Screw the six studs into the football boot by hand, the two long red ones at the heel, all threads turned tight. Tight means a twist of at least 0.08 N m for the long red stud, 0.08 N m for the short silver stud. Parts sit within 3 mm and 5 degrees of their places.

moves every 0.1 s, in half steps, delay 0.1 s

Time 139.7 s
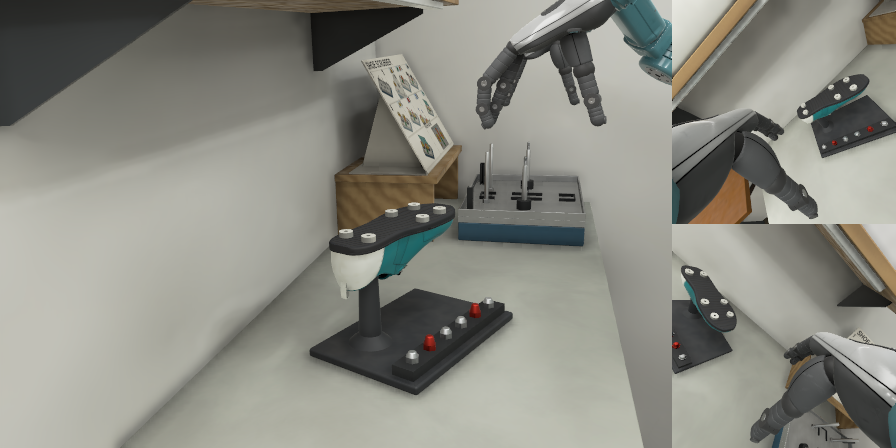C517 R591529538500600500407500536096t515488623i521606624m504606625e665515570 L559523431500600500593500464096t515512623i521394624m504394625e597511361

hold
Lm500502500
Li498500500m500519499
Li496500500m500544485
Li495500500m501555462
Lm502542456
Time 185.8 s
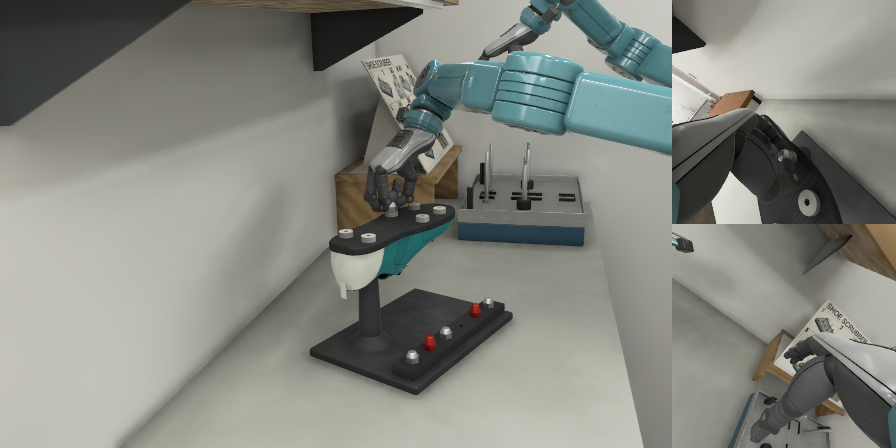C517 R584529581500600500412500547096t515488623i521606624m504606625e661515603 L521569500500600500575500566005t518468606i518439607m507457568e562519447

L498500498500556500500t501487494i502512494m500500497
L498500498500576500500i502513493
L498500498500582500500t501486493i503514493m500499498e495496420
L496500499500582500500
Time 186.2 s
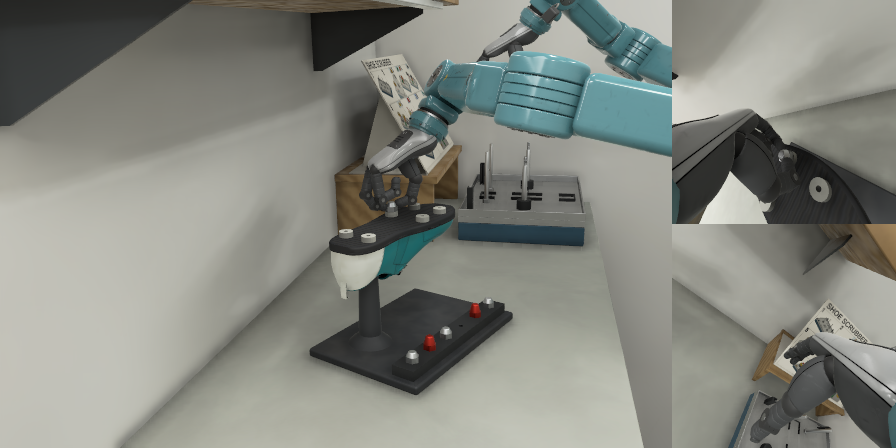C517 R584529581500600500412500547096t515488623i521606624m504606625e661515603 L520569500500600500595500532005t518468606i518439608m507457565e560518438

L496502499500582498500i503513493m500499499
L496502501500576498500t501487493i500512493m500499499
L498502502500566500500t500488494i499511494
L498502502502558500500i499510494e504510457
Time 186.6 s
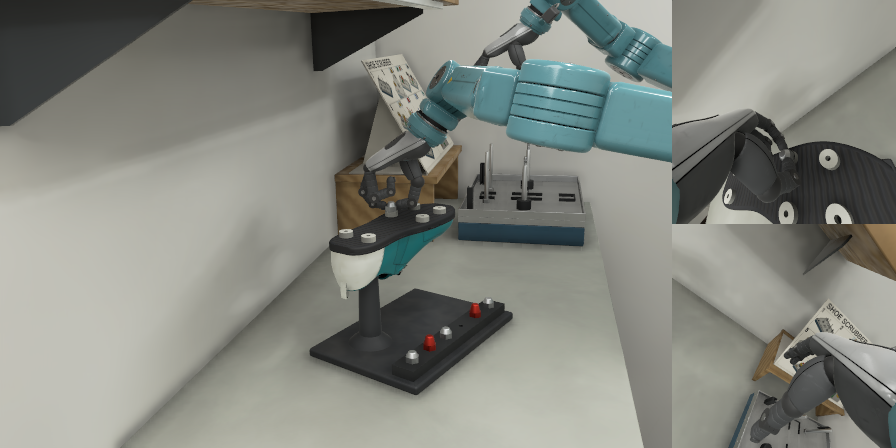C517 R584529581500600500412500547096t515488623i521606624m504606625e661515603 L520569500500600499597500478005t519468607i519440608m506455563e560520423

L498502500502552500500t500489495
L496502501500548500500t500490495i502509495
L496502501500542500500
L498502500500536500500t500491496i502508495
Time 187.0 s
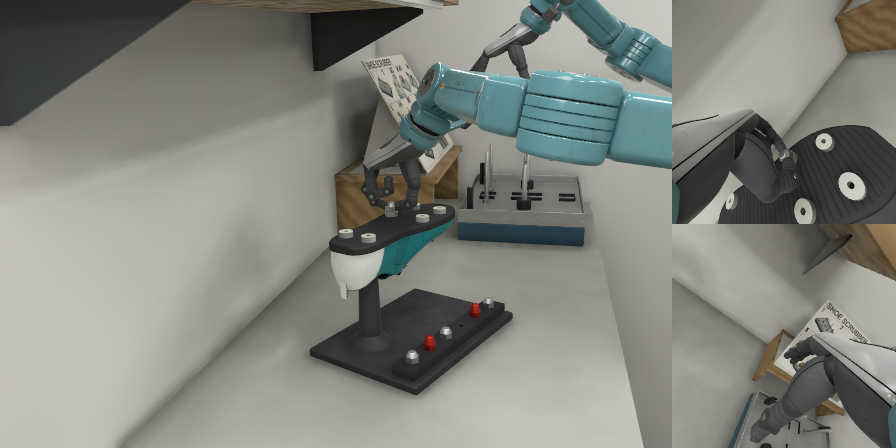C517 R584529581500600500412500547096t515488623i521606624m504606625e661515603 L520569500500600500583500444005t519468607i518440608m506455563e561522416

L498502500500528500500
L498502500500518500500
hold
hold
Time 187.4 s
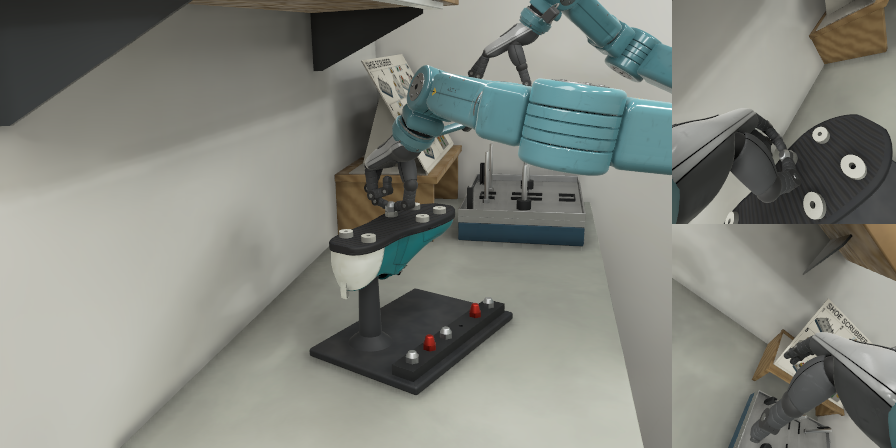C517 R584529581500600500412500547096t515488623i521606624m504606625e661515603 L520569500500600500572500431005t519468607i519440608m506455563e561524414

Lt500492497
Lt500496498i500504498
Lt500501500i500499500
hold
Lt500502500i500498500
Lt500503500i500497500
Lt500504500i500496500
Lt498507501i499494500m500501505
